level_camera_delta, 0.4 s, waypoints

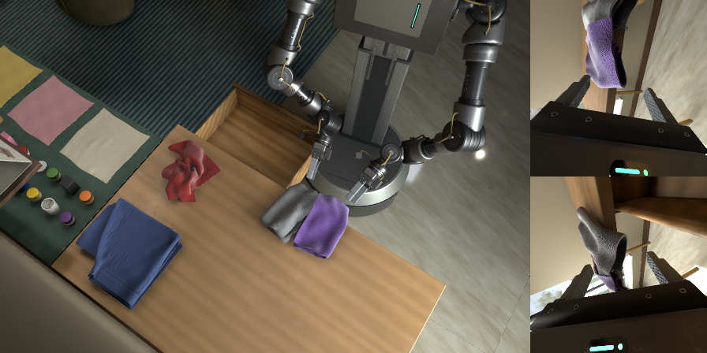R 124 1666 853, -33 42 -84, 14 91 40, 95. L 268 1664 759, -64 42 -64, 30 91 29, 95. Base. Camera 2482, -2 89 46, 100 3 0

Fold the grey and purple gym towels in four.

R467515446496500503501 L467513442496500503501 B500500500
